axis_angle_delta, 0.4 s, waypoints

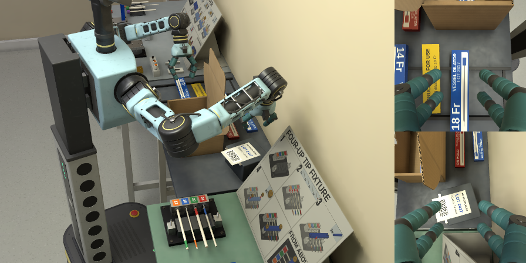R 390 -408 232, 12 41 -91, 96 -28 0, 51, tips 19 -34 131, 19 33 131, -19 33 131, -19 -33 131. L 403 116 101, -11 -41 -91, -96 28 0, 51, tips 19 34 131, 19 -34 131, -19 -33 131, -19 34 131. Base. Camera -372 -1389 1157, 38 68 -62, 88 -48 2

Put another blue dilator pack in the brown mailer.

right position: 0.0 0.0 0.0; rotation: -0.11 -0.99 -0.03 0.1; thumb: 0.0 0.0 0.0; index: 0.0 0.0 0.0; middle: 0.0 0.0 0.0; ring: 0.0 0.0 0.0
left position: 0.2 0.2 -6.9; rotation: 0.96 -0.06 -0.26 0.5; gripper: 5.1; thumb: 0.0 0.0 0.0; index: 0.0 0.0 0.0; middle: 0.0 0.0 0.0; ring: 0.0 0.0 0.0
base: 0.0 0.0 0.0
